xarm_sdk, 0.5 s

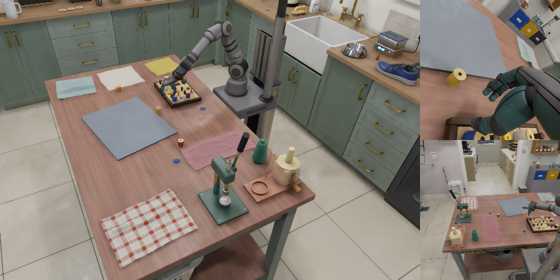R 520 5 92, -1 1 -100, 84 -54 -1, 36, tips 12 15 104, 20 63 105, 6 64 105. Base. Camera 1108 1440 1084, -39 -65 -65, -87 49 4
arm.set_servo_cartesian([519.9, 4.9, 92.1, -179.3, 0.1, 57.4])
arm.set_gripper_position(377)
arm.move_thumb(12.4, 15.0, 104.3)
arm.move_index(20.3, 63.2, 105.3)
arm.move_middle(5.7, 63.6, 105.0)
base.move(0.0, 0.0, 0.0)

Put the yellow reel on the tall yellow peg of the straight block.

arm.set_servo_cartesian([593.0, 24.5, 63.0, -179.9, 0.3, 57.5])
arm.move_thumb(12.6, 14.7, 104.3)
arm.move_index(20.3, 62.9, 105.4)
arm.move_middle(5.7, 63.7, 105.0)
